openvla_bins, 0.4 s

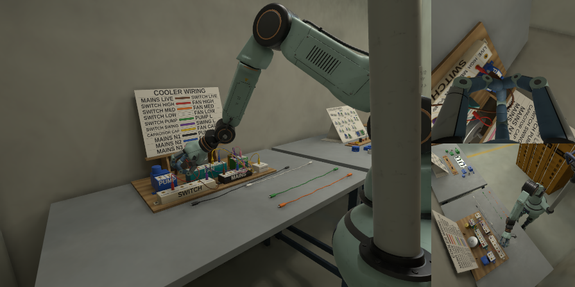R -158 92 854, -76 55 34, -51 -84 20, 1, tips 0 -9 130, 7 1 134, -9 1 134. Base. Camera 1227, -6 -97 -22

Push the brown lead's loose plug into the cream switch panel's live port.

92 141 140 168 94 125 7 128 128 128 128 128 128 128 128 128 128 128 128
